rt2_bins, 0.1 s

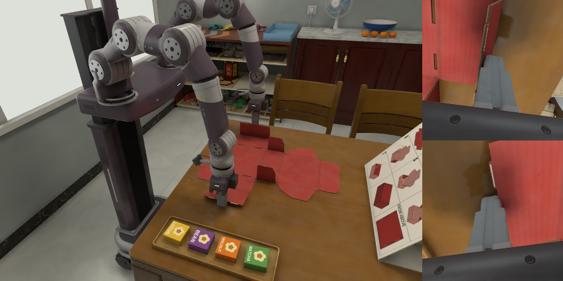R 451 -263 806, 0 0 -100, 0 100 0, 0. L 450 182 859, 0 0 -100, 0 100 0, 0. Base. Camera 660 -858 1432, -32 79 -53, 93 36 -3

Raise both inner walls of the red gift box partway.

0 128 128 128 128 128 128 255 128 132 121 128 128 128 255 128 128 128
